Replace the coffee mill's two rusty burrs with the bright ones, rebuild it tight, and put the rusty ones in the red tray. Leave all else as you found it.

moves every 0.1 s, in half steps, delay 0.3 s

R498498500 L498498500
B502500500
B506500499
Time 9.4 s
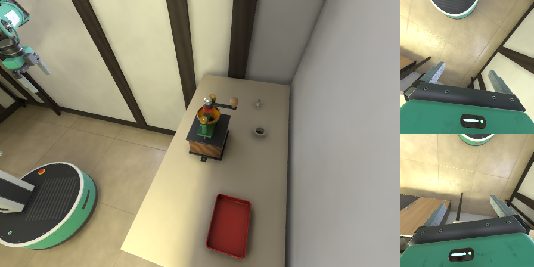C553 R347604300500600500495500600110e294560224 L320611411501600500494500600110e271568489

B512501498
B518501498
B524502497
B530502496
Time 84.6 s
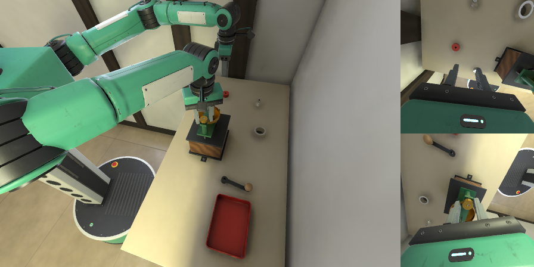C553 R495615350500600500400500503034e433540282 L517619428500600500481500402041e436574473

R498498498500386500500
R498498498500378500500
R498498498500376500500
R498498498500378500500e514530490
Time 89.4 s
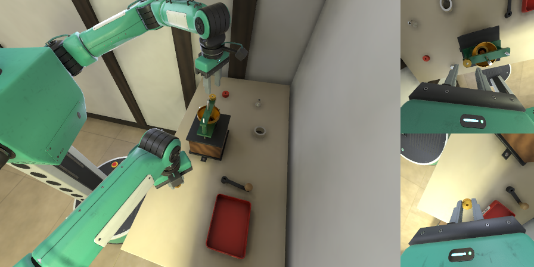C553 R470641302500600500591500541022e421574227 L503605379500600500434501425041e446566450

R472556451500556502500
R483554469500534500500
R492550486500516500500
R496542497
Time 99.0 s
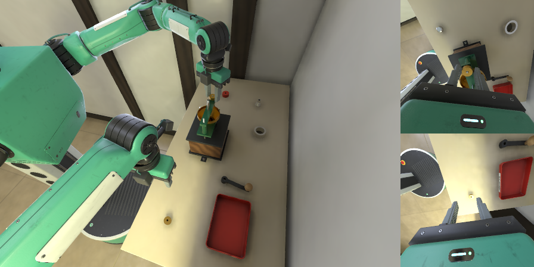C553 R463620299500600501595500470045e413565221 L503614379500600500554500416034e446569452

L498498502498622500500
L498496502498604500466e503506496
L498498502500522500500
L500498502502432498500
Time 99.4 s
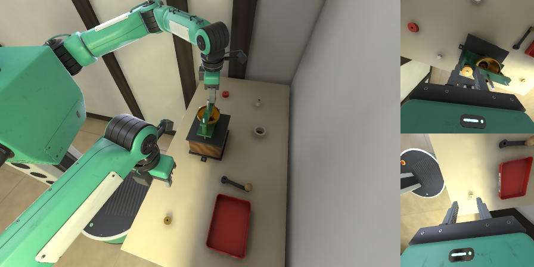C553 R463620299500600501595500470045e413565221 L503615379499600500479500402034e446570452

L500498502500388498500e501492496
L500498502500378500500
L498498502502376500500e499488496
L498498502502376500500
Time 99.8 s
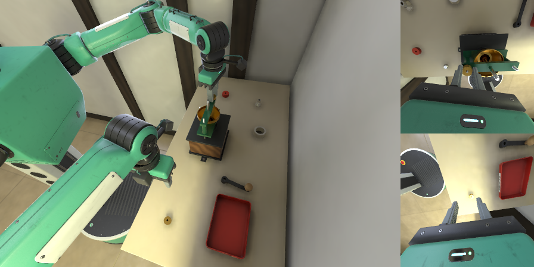C553 R463620299500600501595500470045e413565221 L503614379500600500460500408022e446571452

L498498502502376500500e499486494
L498498502502378500500
L500498502502380500500
L500498502502380502500e499486492
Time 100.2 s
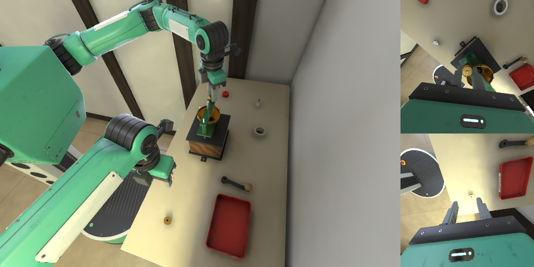C553 R463620299500600501595500470045e414565221 L503614379500600499547499412022e446568453

L500498502502378502500
L500498502502378502500
L500498502502378502500e499488492
L500498502502378500500
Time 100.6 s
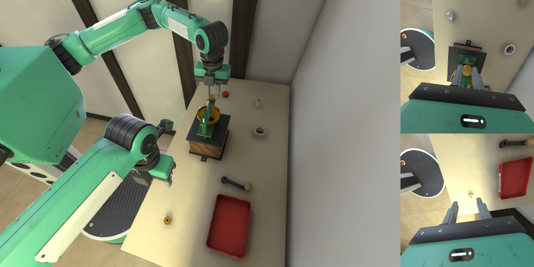C553 R463620299500600501595500470045e414565221 L503614379500600499598499482022e445566453

L500498502502378500500
L500498502502378500500e499486492
L500498502502378500500
L500498502502378500500e497482491
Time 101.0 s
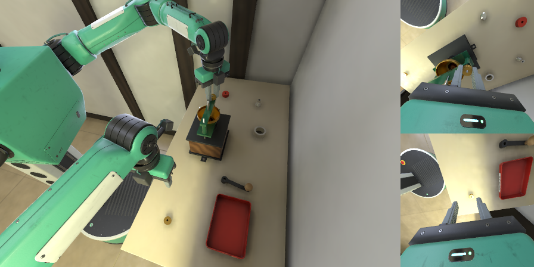C553 R463620299500600501595500470045e414565221 L503614379500600500567500574022e444562452

L499498504502380500500
L499498504502378500500e498482489
L499498504502378500500
L499498504502378500500e498480487
